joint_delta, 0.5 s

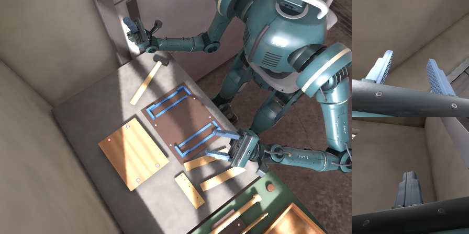R joints 7 8 20 104 -3 47 4, 446 -375 393, 35 -1 94, -31 -95 11, 0. L joints 13 48 -12 125 -23 2 -51, 493 190 414, 70 -56 44, -68 -32 66, 59. Torso joints 444. Base. Camera 695 342 1185, -19 -34 -92, -81 59 -5

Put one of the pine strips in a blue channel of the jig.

R432476488574485338491500 L571520328533528275483500 B500500500
